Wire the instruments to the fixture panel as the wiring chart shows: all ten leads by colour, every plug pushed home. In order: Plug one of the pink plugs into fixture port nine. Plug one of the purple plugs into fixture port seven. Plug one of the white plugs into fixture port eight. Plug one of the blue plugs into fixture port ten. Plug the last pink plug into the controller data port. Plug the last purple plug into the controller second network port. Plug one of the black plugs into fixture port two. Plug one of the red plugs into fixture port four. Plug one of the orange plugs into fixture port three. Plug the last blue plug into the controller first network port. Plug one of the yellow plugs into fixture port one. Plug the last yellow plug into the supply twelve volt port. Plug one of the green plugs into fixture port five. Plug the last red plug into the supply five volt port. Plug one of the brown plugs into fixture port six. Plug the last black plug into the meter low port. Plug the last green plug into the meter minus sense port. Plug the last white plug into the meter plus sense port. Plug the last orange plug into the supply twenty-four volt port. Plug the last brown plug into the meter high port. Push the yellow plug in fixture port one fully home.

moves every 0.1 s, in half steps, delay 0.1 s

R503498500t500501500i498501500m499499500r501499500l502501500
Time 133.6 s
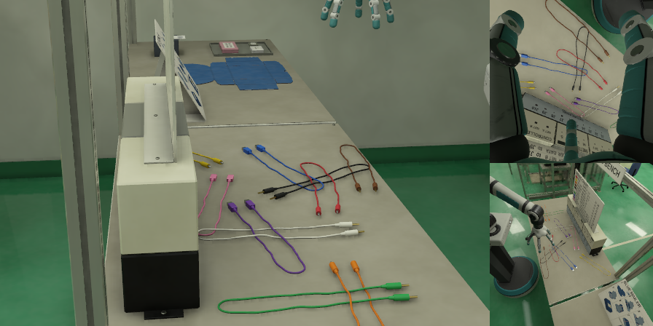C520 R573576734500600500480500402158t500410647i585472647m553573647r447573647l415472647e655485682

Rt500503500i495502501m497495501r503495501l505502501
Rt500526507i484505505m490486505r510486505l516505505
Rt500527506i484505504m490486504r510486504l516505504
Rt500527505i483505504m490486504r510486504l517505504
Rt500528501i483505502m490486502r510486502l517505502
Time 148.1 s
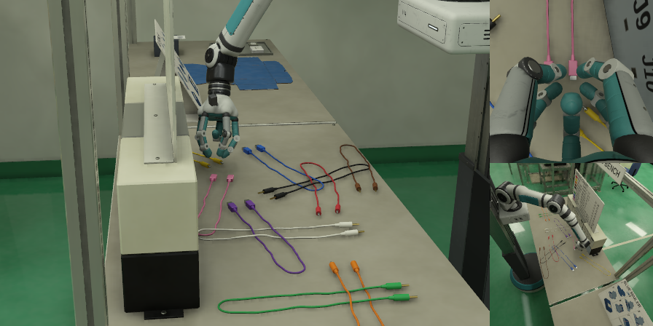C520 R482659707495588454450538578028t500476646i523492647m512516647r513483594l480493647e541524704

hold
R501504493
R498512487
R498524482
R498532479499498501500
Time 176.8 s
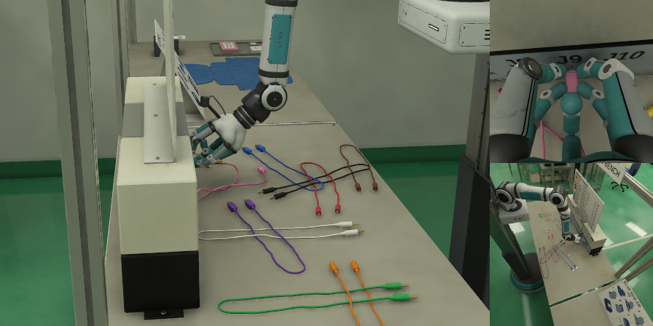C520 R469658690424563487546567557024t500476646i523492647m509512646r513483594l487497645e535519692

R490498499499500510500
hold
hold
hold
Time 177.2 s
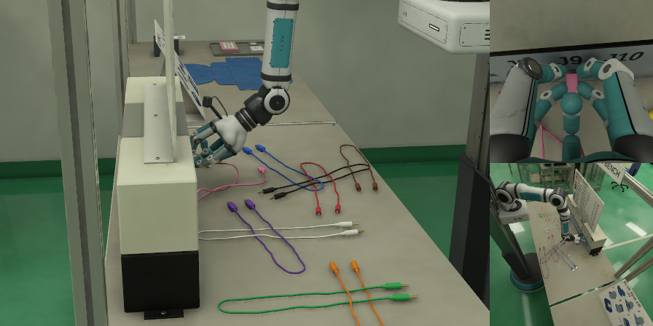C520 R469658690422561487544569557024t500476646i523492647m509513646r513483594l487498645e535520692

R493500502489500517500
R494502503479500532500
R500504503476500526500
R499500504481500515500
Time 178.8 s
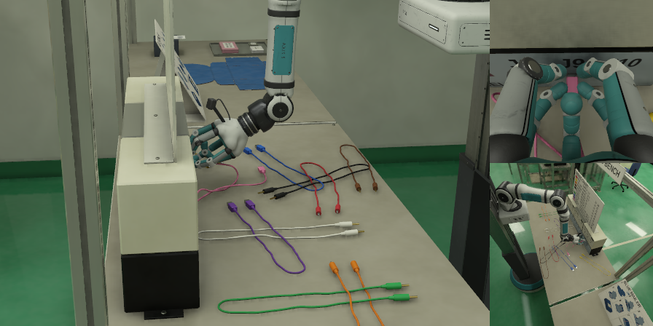C520 R468658690416553488536571560024t500476646i523492647m509513646r513483593l488497644e535525692

R499498501485500508500
R499498501
hold
R497498500500500500500
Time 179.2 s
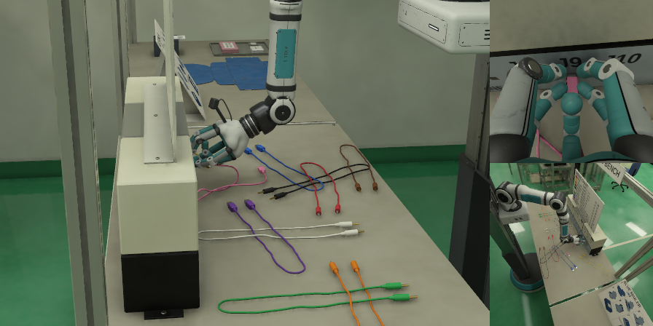C520 R468658690414550485534576556024t500476646i523492647m509512646r513483593l488497644e536527694

hold
hold
Rt500508500i493502500
hold
Rt500506500i493502499
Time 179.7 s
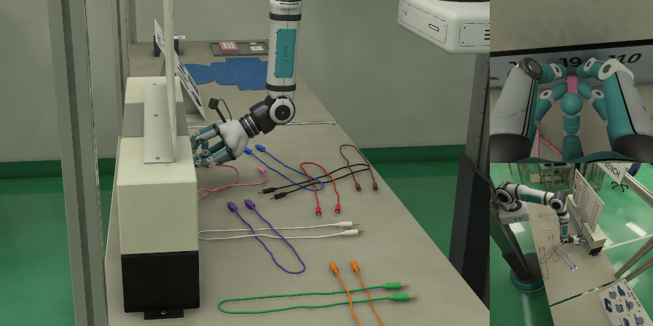C520 R468658690415550485535576556022t500480647i521493647m509512646r513483593l487497644e536526694

hold
Ri498501500
hold
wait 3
R497498500485500502500
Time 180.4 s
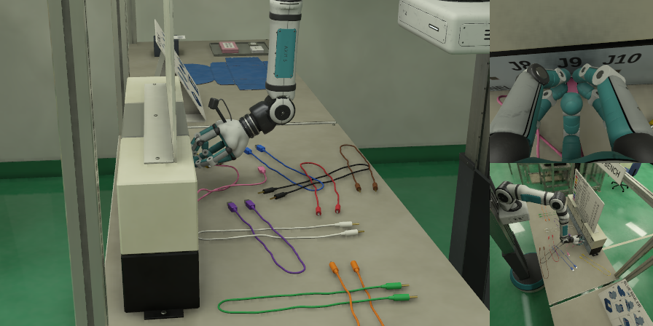C520 R468658690415550485535576556019t500484647i515495647m509512646r513483593l487497644e536526694

R497500503470500505500
R496500504465500506500
R496500504468500505500
R497500500490500507500
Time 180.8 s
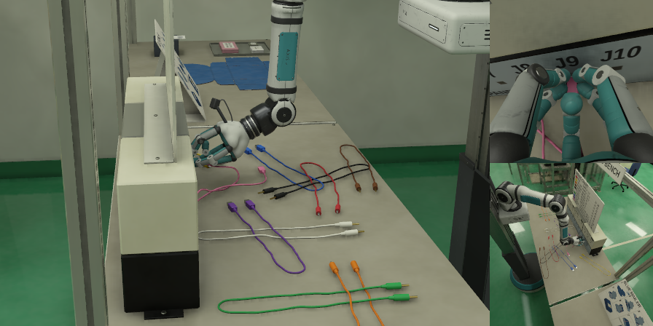C520 R468659690414545477533585542019t500484647i515495647m509512646r513483593l487498645e538530698

R497498497516500509500
R497496494530500506500
R495494493538502500500
R495494493539502496500
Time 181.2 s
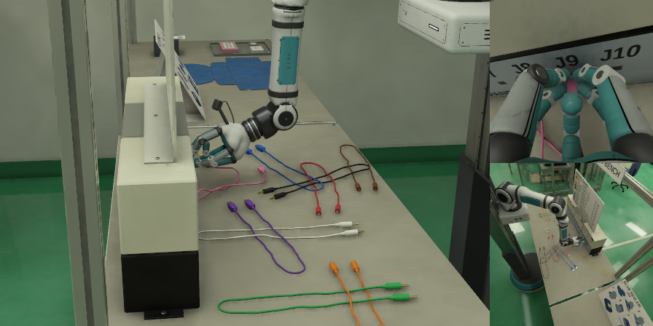C520 R469659690412544481530582549019t500484647i515495647m509511646r513483593l486497645e536530695

R497494494537500493500
R496494496525500493500
R496494499514500494500
R496496499507500495500
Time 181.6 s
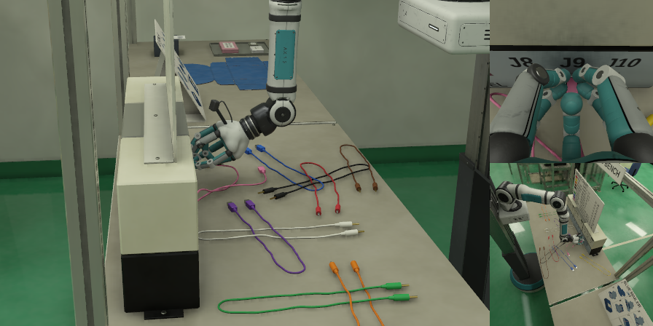C520 R468658690414550492534568565019t500484647i515495647m509512646r513483593l487496645e535526691

R496496499500500497500
R496498502483500501500
R497498506469500504500
R499500504476500505500
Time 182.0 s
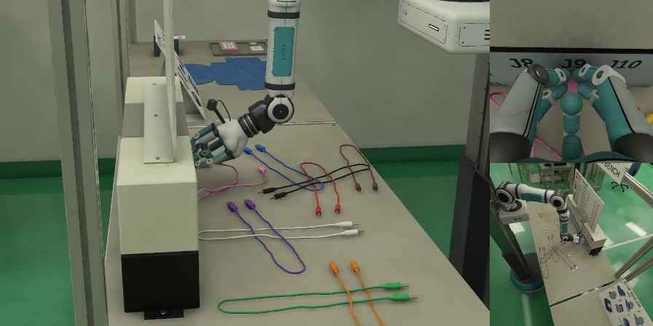C520 R468658689415552490535569563019t500484647i515495647m509513646r513483593l488496645e535525691

hold
hold
hold
Rm504506500l493498500
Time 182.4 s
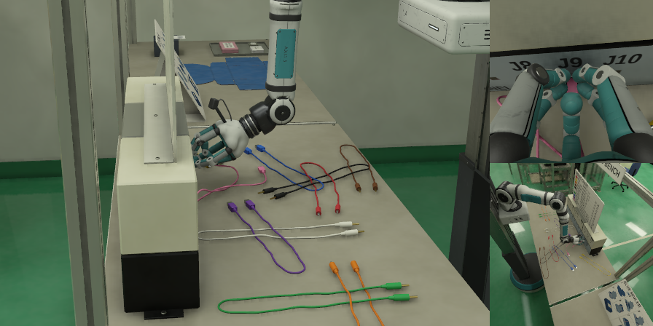C520 R468658690415550485534576556019t500484647i515495647m509512646r513483593l487497645e536527694

hold
Rm504506500
Rl493497500
Rm500500501l497498501
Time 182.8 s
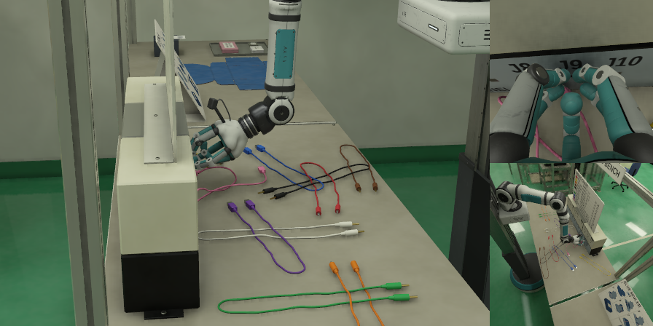C520 R468658690414549485534576556024t500484647i515495647m513518646r513483593l481495644e536527694

Rm499498501l500499502
hold
hold
hold
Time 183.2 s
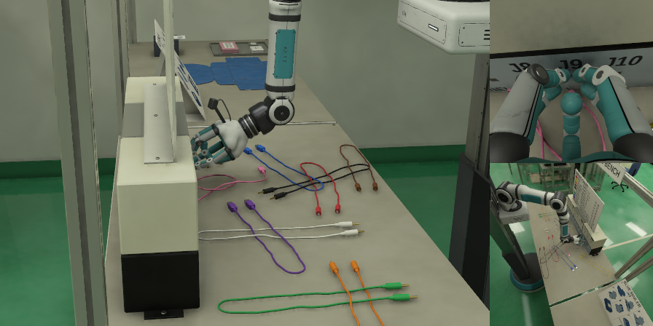C520 R468658690414549485534576556023t500484647i515495647m512517647r513483593l480494646e536527694

Rt500492500i507498500
hold
Ri507498500
Rt500496500
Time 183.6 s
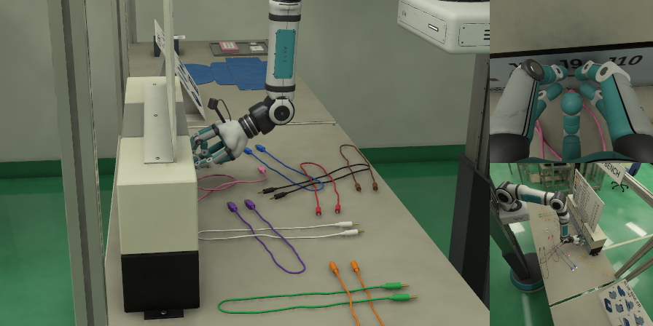C520 R468658690414549485534576556027t500477646i521493647m512516647r513483593l480494646e536527694

Rt500496500i502499500
Rt500496500
hold
Rt500499501
Rt500501501
Rt500502502
R500498500t500503502
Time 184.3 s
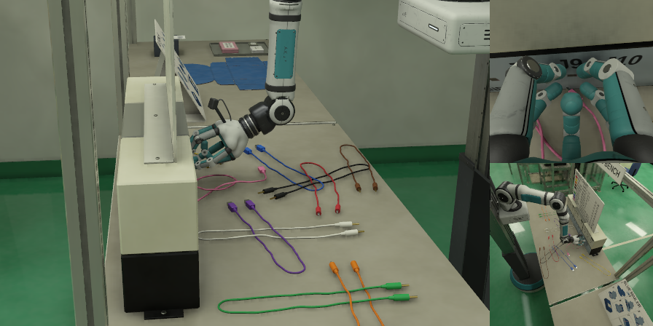C520 R468658690414549485534576556027t500477646i523493647m512516647r513483593l480494646e536527694

hold
hold
Rt500497499
Rt500494498
Rt500492498
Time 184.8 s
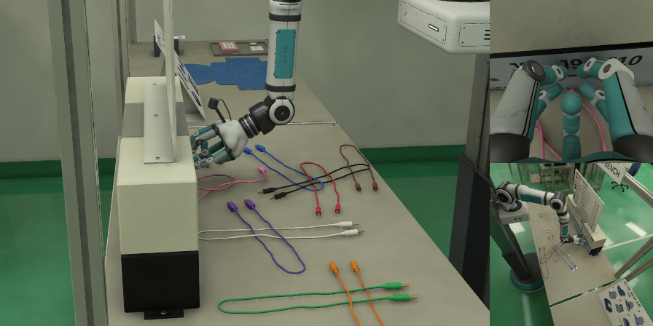C520 R468658690414549485534576556026t500478646i523493646m512516647r513483593l480494646e536527694

Rt500492499
Rt500495500
Rt500499502
Rt500504504
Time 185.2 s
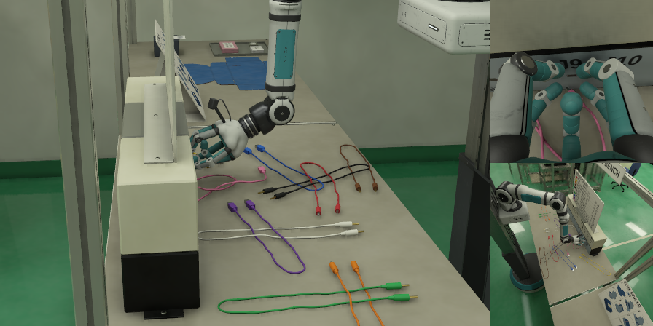C520 R468658690414549485534576556030t500473644i523493646m512516647r513483593l480494646e536527694

hold
Rt500502502
Rt500500501
hold
hold
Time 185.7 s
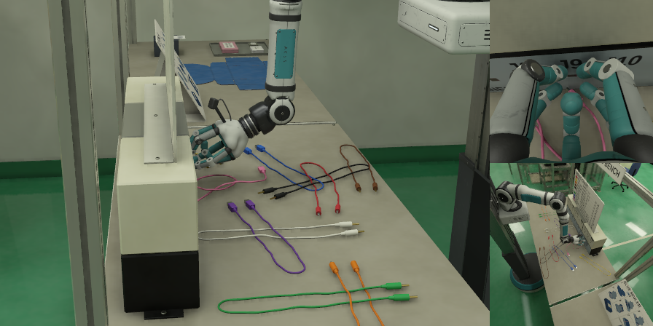C520 R468658690414549485534576556026t500478647i523493646m512516647r513483593l480494646e536527694

R504494501
R510486501
R521476503504498493500
R534468507509494484500
R547464519513488474500
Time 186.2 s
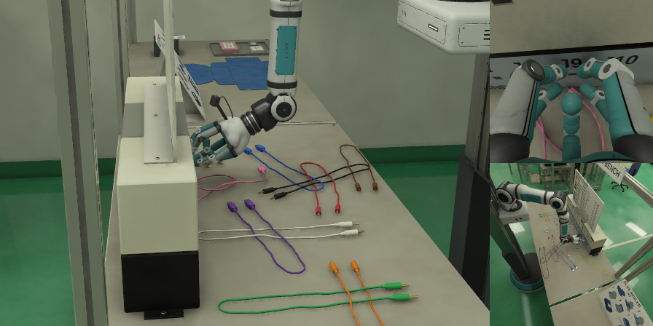C520 R471655690416553485536573558027t500477647i523493646m512516647r513483593l480494646e537519695

R559468533516484465500
R563486544517482461500
R560506550515482460500
R547524546512486467500
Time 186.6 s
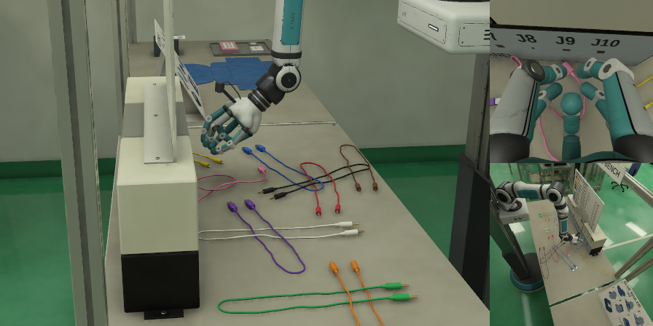C520 R482651697431571484544558569027t500477647i523493646m512516647r513483593l480494646e541506699

R531532537508490477500
R518532519504494487500
R509524505
R503514500
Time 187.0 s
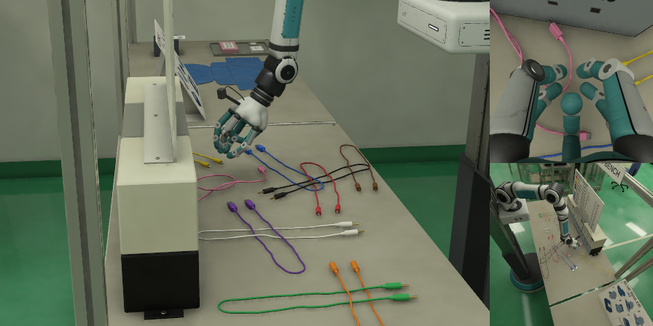C520 R490658704446583484547545576027t500477647i523493646m512516647r513483593l480494646e543507703

hold
R503498500
hold
R501498499
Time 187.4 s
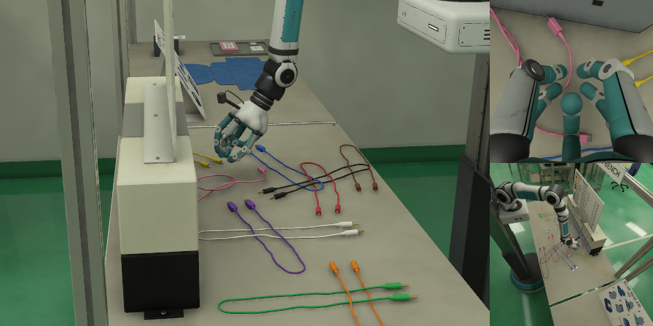C520 R490659704446583484547545576027t500477647i523493646m512516647r513483593l480494646e543508704

R494504497
R487510496
R480520492
R473528491
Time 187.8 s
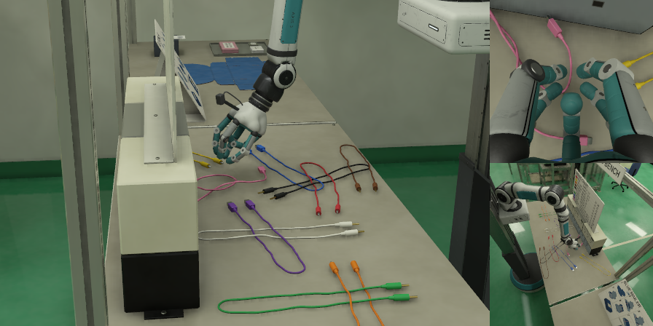C520 R487661704446583484547545576027t500477647i523493646m512516647r513483593l480494646e541511702

R476534491
R480536492
R488532495
R496524499
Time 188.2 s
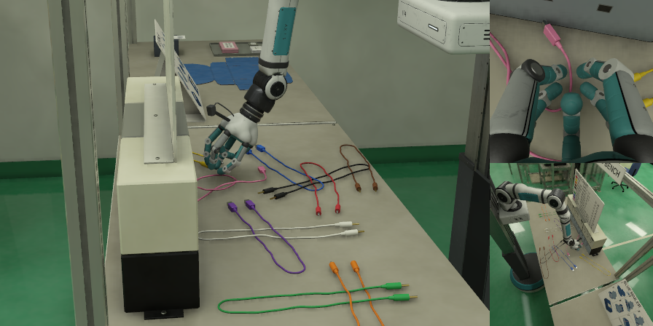C520 R483668702447583484547545576027t500477647i523493646m512516647r513483593l480494646e539518701

R501514501
R503506500
Rm500502500
R501502499m499503500l500502501
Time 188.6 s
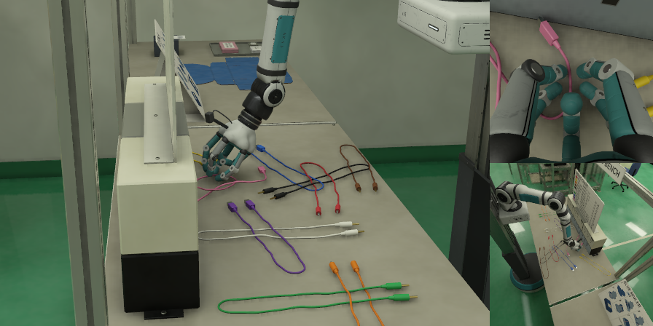C520 R482672702446583484547545576026t500477647i523493646m512515646r513483593l481493646e539521701

Rm499505501l500503502
Rm498506501l500504501
Rt500499500m493496500l506505500
Rm493493498l511506495
Rm494494498
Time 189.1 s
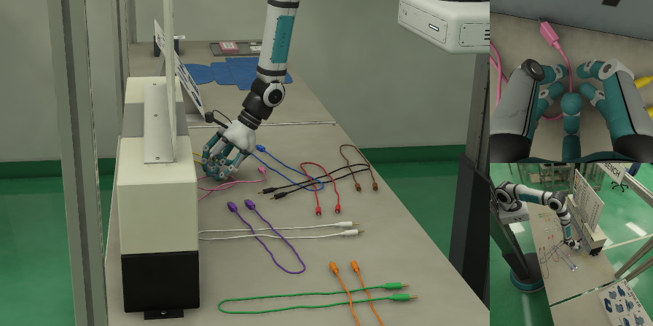C520 R482672702446583484547545576025t500476648i523493646m510513646r513483593l487497646e539521701

Rt500499499l507503495
Rm497499499
Rm497498499
Rm496497499
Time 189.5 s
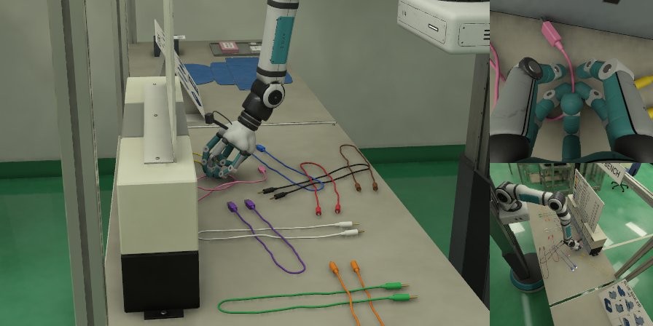C520 R482672702446583484547545576022t500476647i523493646m507509644r513483593l492499642e539522700

hold
hold
hold
R503498500
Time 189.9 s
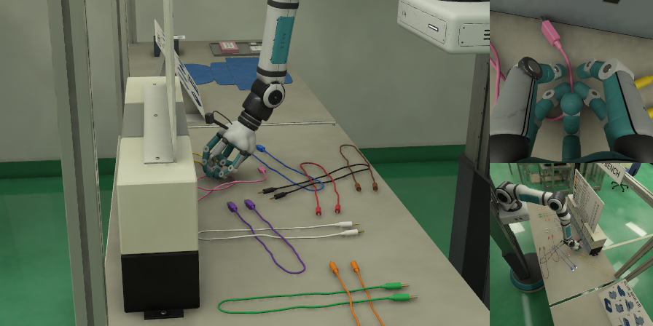C520 R482672702446583484547545576021t500476647i523493646m505508645r513483593l492498642e539522700

R509498503
R517498505
R527498509
R534498510
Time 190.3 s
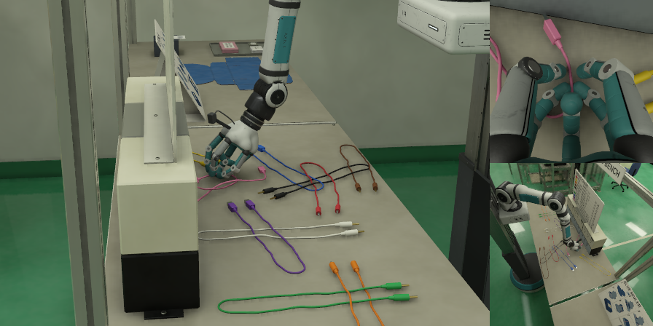C520 R484672703446583484547545576021t500476647i523493646m505508645r513483593l491498642e539521701

R537498510
R539498511
R536498511
R536498511
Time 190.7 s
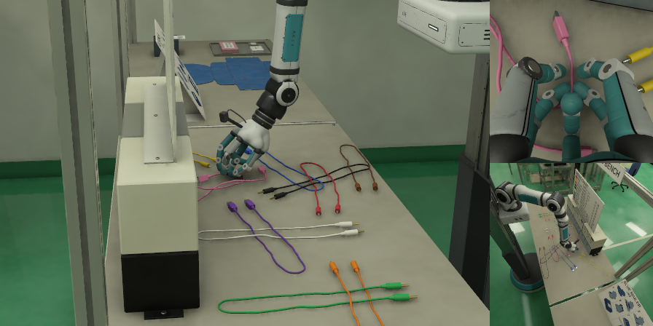C520 R492672706446583484547545576021t500476647i523493646m505508645r513483593l491498642e542520705

R539500511
R536498511
R530498509
R521498506
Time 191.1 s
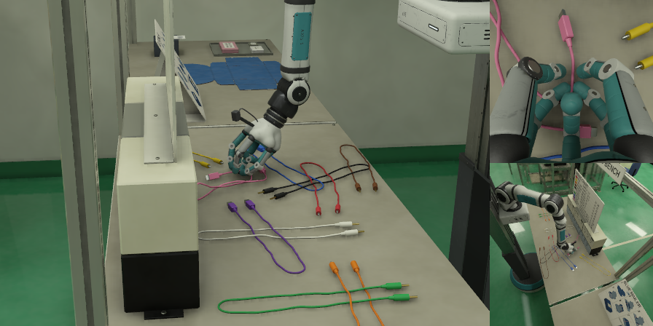C520 R500672708446583484547545576021t500476647i523493646m505508645r513483593l491498642e545519711

R511498502
hold
hold
Rm505507501l497499502
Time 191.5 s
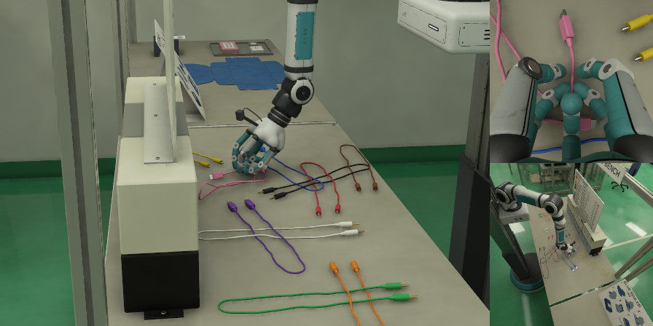C520 R501672709446583484547545576021t500476647i523493646m505508645r513483593l491498642e546519711

Rl491497503
Rm505507501l490496503
Rm506508502l492497503
R503500500m507509503l493497503
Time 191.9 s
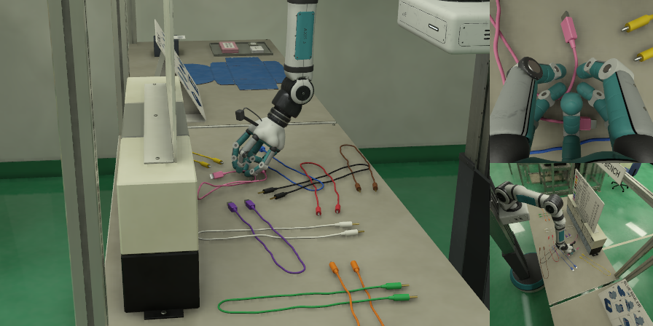C520 R501672709446583484547545576026t500476647i523493646m510514645r513483593l484495645e546519711

Rm509511504l491496504
Rm507511505l489496505
Rm504509504l487497505
Rm499505503l487498505
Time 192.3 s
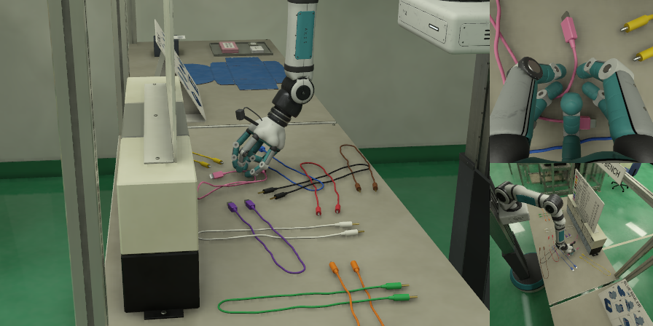C520 R501672709446583484547545576030t500476647i523493646m515518647r513483593l481492647e546519711

Rm496503502l487500504
hold
hold
hold
R504500496
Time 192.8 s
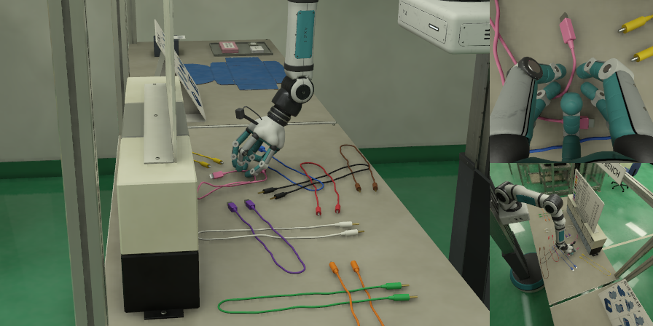C520 R501671710446583484547545576029t500476647i523493646m513517647r513483593l479492648e546519712

R504494496
R504482496m499498498l504502498
R503472497l510503495
R501464499m501497499l511502496
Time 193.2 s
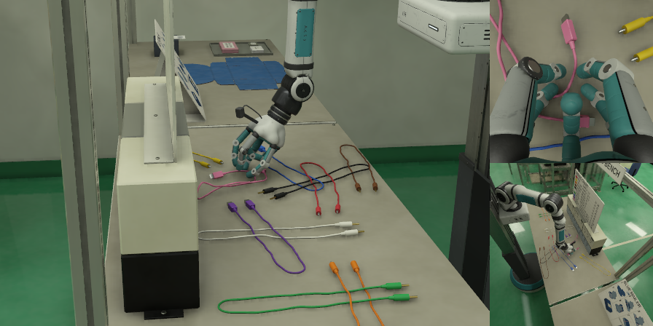C520 R501670709447583484547545576029t500476647i523493646m511519648r513483593l474493649e546517711

R504466498l503500499
R501474499l498499501
R500484500
R500490500
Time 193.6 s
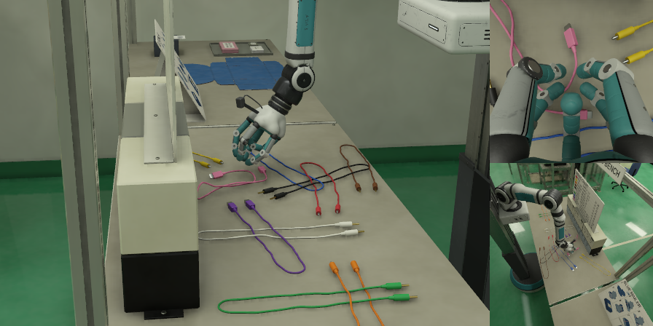C520 R501663709446583484547545576028t500476646i523493646m512516647r513483593l482494646e547510711

Rl499500501
hold
hold
B500498500
B499493500
